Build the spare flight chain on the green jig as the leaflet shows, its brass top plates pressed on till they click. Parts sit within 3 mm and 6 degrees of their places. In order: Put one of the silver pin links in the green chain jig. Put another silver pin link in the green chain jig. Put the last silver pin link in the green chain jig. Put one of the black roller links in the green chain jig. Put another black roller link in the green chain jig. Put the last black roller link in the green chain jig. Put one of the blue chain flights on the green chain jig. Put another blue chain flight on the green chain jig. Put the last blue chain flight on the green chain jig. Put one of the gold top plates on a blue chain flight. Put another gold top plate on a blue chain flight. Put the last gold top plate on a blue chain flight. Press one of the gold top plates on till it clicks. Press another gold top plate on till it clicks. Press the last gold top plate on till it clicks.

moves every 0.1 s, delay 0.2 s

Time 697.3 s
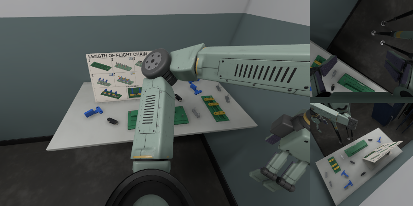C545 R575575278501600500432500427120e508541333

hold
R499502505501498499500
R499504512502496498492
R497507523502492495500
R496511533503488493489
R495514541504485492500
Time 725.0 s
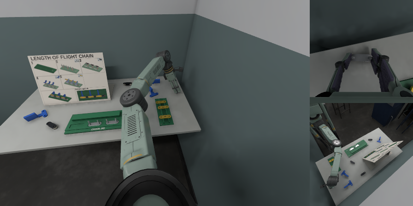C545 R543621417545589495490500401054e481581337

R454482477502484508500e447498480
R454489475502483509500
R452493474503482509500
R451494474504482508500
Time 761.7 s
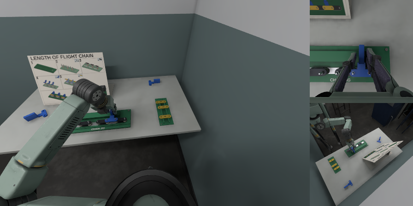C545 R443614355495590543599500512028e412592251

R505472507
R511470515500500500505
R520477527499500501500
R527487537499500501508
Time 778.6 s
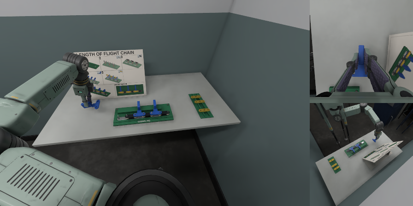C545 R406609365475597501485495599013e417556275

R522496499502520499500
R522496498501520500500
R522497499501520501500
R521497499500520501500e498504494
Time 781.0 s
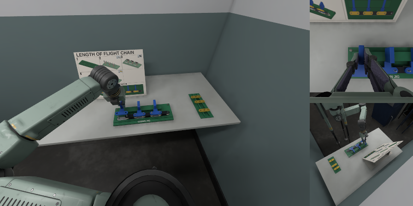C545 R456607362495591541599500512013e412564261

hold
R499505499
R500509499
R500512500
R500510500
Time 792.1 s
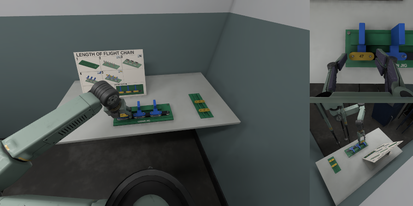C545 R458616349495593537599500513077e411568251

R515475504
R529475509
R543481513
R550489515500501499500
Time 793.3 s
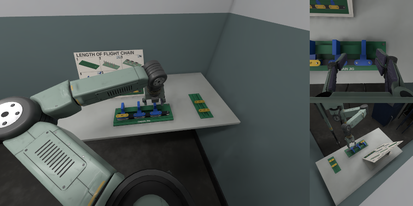C545 R504605362499593538599497512077e425552292

R554503516
R553503515500500498500
R555504515
R553505515500500499503
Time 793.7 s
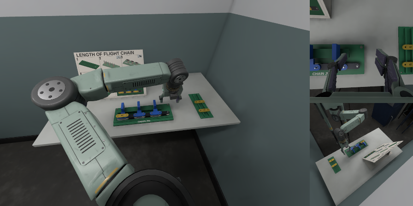C545 R527606369501593538599494511077e439550310

R554505516501500500500e550503533
R553506515500500502500
R552507515500500503500
R553508515500500503500
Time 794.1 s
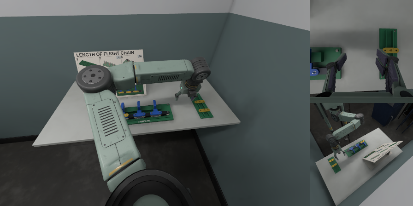C545 R549608375501593537599494512080e458550325

R549511514501500503500
R544514513501500502500
R531517510500500502500
R518517506
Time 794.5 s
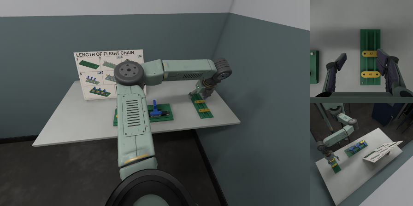C545 R570611380497593537599499512080e482551334

R507511503
R502504501
hold
hold
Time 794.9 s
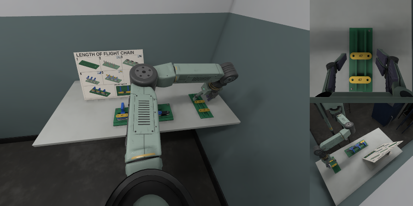C545 R577617383495593537599500512080e493555337

R499506500
R499511499
R499515499
R500513500501500500460
R499509500500500500460
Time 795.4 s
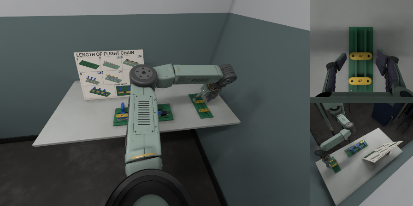C545 R577619382495593537599500512080e492556337

R499504499500500500460
R499501500500500500460
R499500500500500500460
R499500500500500500490
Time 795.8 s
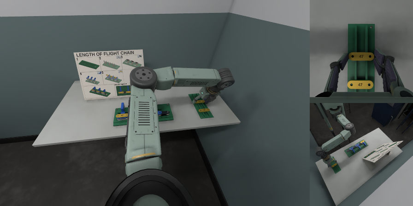C545 R577623382495593537599500512070e492557338

R500500500500500500490
R500500500500500500490
hold
hold
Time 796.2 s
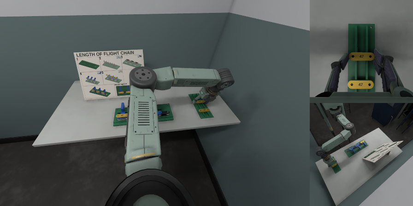C545 R576623382496593537599500512066e492557337

R500491500
R498481499
R488471496500500499500
R475468492500500498500
R462474488500500497500
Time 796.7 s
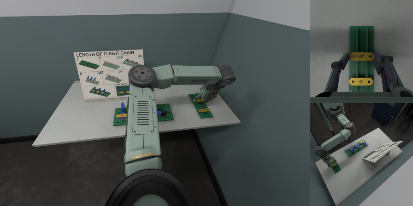C545 R576618382496593537599500512066e491556337

R453483485500501496500
R447490483500501496500
R447493483500500497500
R446494483499500498500
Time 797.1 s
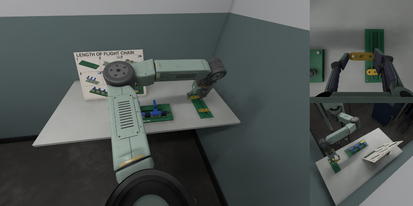C545 R562609378500592538599495511066e475550332

R446496483499500499500e450504470
R445497483
R446498483500499502500
R445498483500499503500
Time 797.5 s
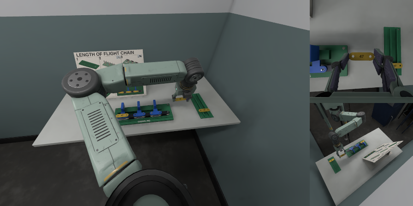C545 R537606370504592538599492511066e451550320

R445499482
R446500483499500503500
R446501483499499503500
R446502483499499503500
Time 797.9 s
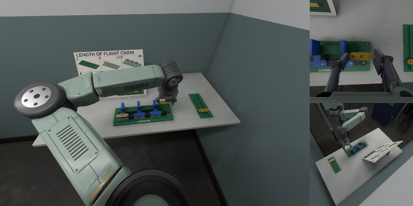C545 R515605363501592538599494511066e434551304

R446504482499499503500
R450508484
R454512486500499502500
R467516490
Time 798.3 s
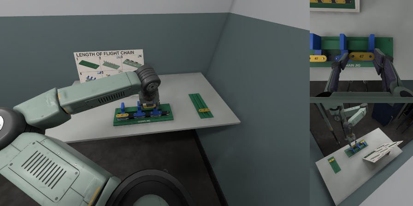C545 R493606356497593538599498512066e421553285

R481517494
R493514498499500501500
R498508499
R500502500
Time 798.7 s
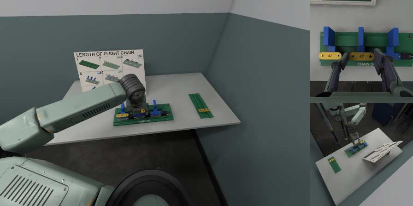C545 R481613352496593538599499513066e415559271

hold
hold
R500505500
R500509500
R500508500
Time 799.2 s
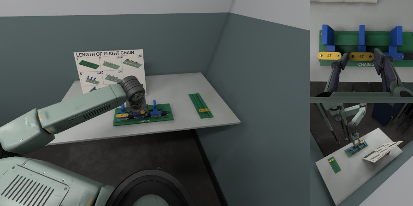C545 R481614352495593537599500513066e415559271

hold
hold
hold
R500500500500500500511
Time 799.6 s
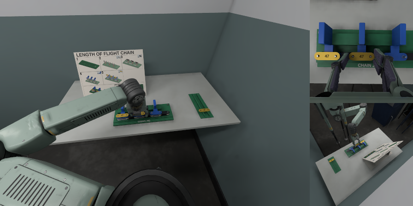C545 R481617352495593537599500513066e415560271

hold
hold
hold
hold
